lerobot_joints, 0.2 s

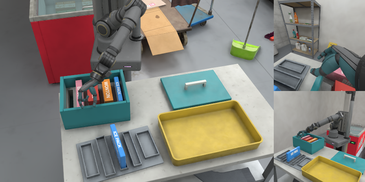R joints 117 -47 107 108 18 10 88, 606 -40 159, 67 11 -73, 25 -97 7, 24, tips 13 13 104, 13 63 105, 5 37 62. Torso joints 516. Base. Camera 1433 187 1072, -71 -1 -71, -1 100 0
{"j1.pos": 117.4, "j2.pos": -46.6, "j3.pos": 107.0, "j4.pos": 108.2, "j5.pos": 18.1, "j6.pos": 9.8, "j7.pos": 88.1, "grip.pos": 30, "thumb_x.pos": 12.6, "thumb_y.pos": 13.5, "thumb_z.pos": 104.5, "index_x.pos": 13.1, "index_y.pos": 63.5, "index_z.pos": 105.4, "middle_x.pos": 5.3, "middle_y.pos": 36.9, "middle_z.pos": 62.5, "t1.pos": 516.4, "forward.pos": 0.0, "left.pos": 0.0, "turn_left.pos": 0.0}

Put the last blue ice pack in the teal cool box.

{"j1.pos": 122.3, "j2.pos": -56.1, "j3.pos": 110.0, "j4.pos": 90.9, "j5.pos": 17.3, "j6.pos": 21.0, "j7.pos": 91.8, "grip.pos": 26, "thumb_x.pos": 12.6, "thumb_y.pos": 16.5, "thumb_z.pos": 104.5, "index_x.pos": 13.1, "index_y.pos": 61.6, "index_z.pos": 105.5, "middle_x.pos": 5.3, "middle_y.pos": 37.0, "middle_z.pos": 62.5, "t1.pos": 515.7, "forward.pos": -0.1, "left.pos": 0.1, "turn_left.pos": 0.0}
